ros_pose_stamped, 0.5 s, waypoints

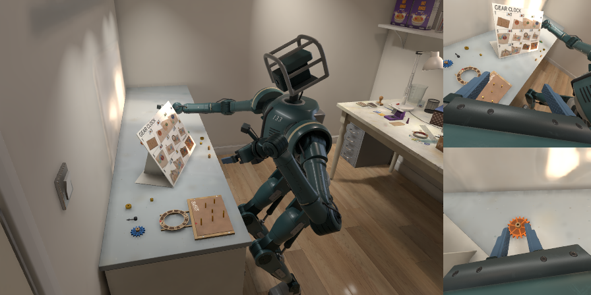R 655 -487 57, 77 28 -57, 34 -94 0, 32. L 348 245 299, 33 -77 -55, -88 -46 11, 110. Base. Camera 619 1128 836, -20 -85 -49, -97 22 2
right_pose: {position: {x: 0.6547, y: -0.4875, z: 0.0574}, orientation: {x: -0.873, y: -0.152, z: -0.457, w: 0.079}}
right_gripper: {position: 0.0320}
left_pose: {position: {x: 0.3480, y: 0.2451, z: 0.2985}, orientation: {x: 0.766, y: -0.433, z: 0.379, w: 0.288}}
left_gripper: {position: 0.1100}
base: {forward: 0.0000, left: 0.0000, turn_left: 0.000}

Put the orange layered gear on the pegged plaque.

right_pose: {position: {x: 0.6904, y: -0.4737, z: 0.0243}, orientation: {x: -0.872, y: -0.153, z: -0.458, w: 0.079}}
